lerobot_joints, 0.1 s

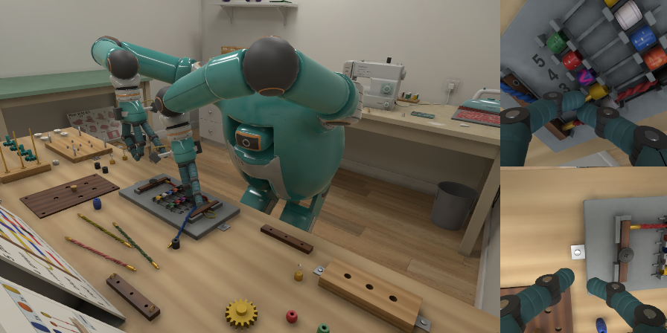R joints 116 88 -73 132 107 -82 -19, 394 -201 94, 1 10 -99, 0 99 10, 57, tips 0 -17 145, 12 103 128, -12 10 147. L joints 138 33 -98 108 -70 83 -35, 377 5 36, -3 28 -96, -68 -71 -18, 40, tips 0 2 141, 12 -7 144, -12 -103 128. Torso joints 356. Base. Camera 851 517 434, -73 -54 -42, -60 80 4
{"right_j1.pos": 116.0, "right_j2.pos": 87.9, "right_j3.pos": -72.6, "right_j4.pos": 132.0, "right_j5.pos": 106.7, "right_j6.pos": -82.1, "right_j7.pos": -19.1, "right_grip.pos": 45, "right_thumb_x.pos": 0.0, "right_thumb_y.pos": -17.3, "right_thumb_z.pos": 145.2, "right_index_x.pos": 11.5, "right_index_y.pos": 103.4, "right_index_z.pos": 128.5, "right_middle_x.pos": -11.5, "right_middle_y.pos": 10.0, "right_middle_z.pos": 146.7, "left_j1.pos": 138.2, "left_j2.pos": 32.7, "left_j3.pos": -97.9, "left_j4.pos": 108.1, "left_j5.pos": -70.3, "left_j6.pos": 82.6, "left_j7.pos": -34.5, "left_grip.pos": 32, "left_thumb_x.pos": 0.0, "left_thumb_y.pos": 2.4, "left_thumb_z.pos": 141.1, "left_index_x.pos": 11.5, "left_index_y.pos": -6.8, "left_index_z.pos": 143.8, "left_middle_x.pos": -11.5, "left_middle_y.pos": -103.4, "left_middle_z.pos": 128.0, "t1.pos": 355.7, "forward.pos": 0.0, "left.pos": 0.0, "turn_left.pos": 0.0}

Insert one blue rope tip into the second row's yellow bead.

{"right_j1.pos": 116.0, "right_j2.pos": 87.9, "right_j3.pos": -72.6, "right_j4.pos": 131.9, "right_j5.pos": 106.7, "right_j6.pos": -82.1, "right_j7.pos": -19.1, "right_grip.pos": 45, "right_thumb_x.pos": 0.0, "right_thumb_y.pos": -17.3, "right_thumb_z.pos": 145.2, "right_index_x.pos": 11.5, "right_index_y.pos": 102.4, "right_index_z.pos": 129.1, "right_middle_x.pos": -11.5, "right_middle_y.pos": 9.9, "right_middle_z.pos": 146.7, "left_j1.pos": 138.2, "left_j2.pos": 32.7, "left_j3.pos": -97.9, "left_j4.pos": 108.1, "left_j5.pos": -70.4, "left_j6.pos": 82.6, "left_j7.pos": -34.5, "left_grip.pos": 42, "left_thumb_x.pos": 0.0, "left_thumb_y.pos": 15.4, "left_thumb_z.pos": 147.1, "left_index_x.pos": 11.5, "left_index_y.pos": -11.8, "left_index_z.pos": 146.8, "left_middle_x.pos": -11.5, "left_middle_y.pos": -103.5, "left_middle_z.pos": 127.9, "t1.pos": 355.7, "forward.pos": 0.1, "left.pos": 0.0, "turn_left.pos": 0.0}
